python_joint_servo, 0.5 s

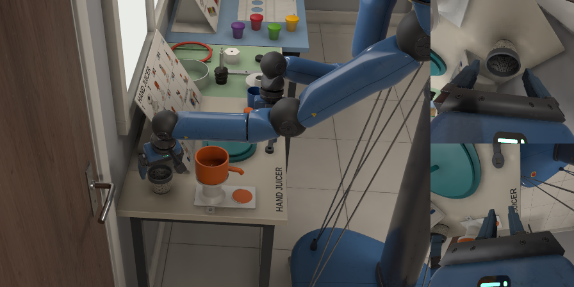R joints -22 -6 120 14 -107 -60, 366 -46 893, 2 26 -97, -100 7 0, 28. L joints -8 41 45 17 -74 -58, 685 63 857, 15 -31 -94, 89 45 0, 94. Torso joints 717. Base. Camera 510 1350 1984, 1 -78 -63, -100 -2 1
right.servo_j([-0.379, -0.107, 2.088, 0.244, -1.860, -1.039])
right.gripper.move(0.028)
left.servo_j([-0.146, 0.708, 0.783, 0.298, -1.299, -1.011])
left.gripper.move(0.094)
torso.move(0.717)
base.move(0.000, 0.000, 0.000)

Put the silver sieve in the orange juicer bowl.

right.servo_j([-0.379, -0.106, 2.087, 0.244, -1.860, -1.039])
left.servo_j([-0.146, 0.721, 0.731, 0.301, -1.260, -1.023])
left.gripper.move(0.066)
